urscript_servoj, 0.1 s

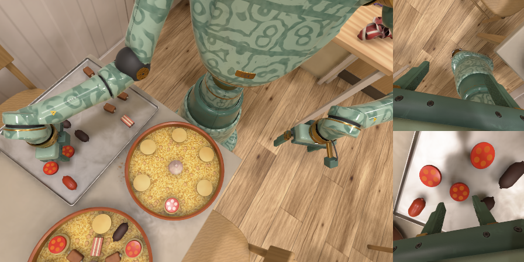R joints 29 11 42 70 132 118 -9, 407 -511 803, 0 2 -100, -96 -27 -1, 53. L joints 32 52 -59 128 87 -114 103, 301 217 890, 0 -1 -100, 0 -100 1, 110. Torso joints 402. Base. Camera 554 -181 1518, -36 10 -93, -12 98 15
servoj([0.5043, 0.1886, 0.7360, 1.2168, 2.3122, 2.0526, -0.1520]) # right
rq_move(132) # right
servoj([0.5649, 0.9024, -1.0381, 2.2394, 1.5228, -1.9889, 1.7915]) # left
rq_move(0) # left
set_torso([0.402])
set_base([0.000, 0.000, 0.0000])

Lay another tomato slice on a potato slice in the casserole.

servoj([0.5170, 0.1936, 0.7741, 1.1707, 2.3185, 1.9868, -0.0944]) # right
set_base([0.000, 0.000, 0.0004])
